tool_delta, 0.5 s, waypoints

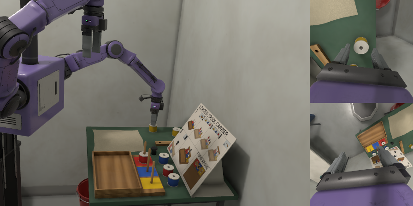R -199 214 1112, 0 100 0, 13 0 99, 94. L 69 706 1738, 0 100 0, 13 0 99, 64. Base. Camera 1569, 3 32 95, 99 -10 0

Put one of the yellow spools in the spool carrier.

R500500500 L500499526500500500500 B500500500
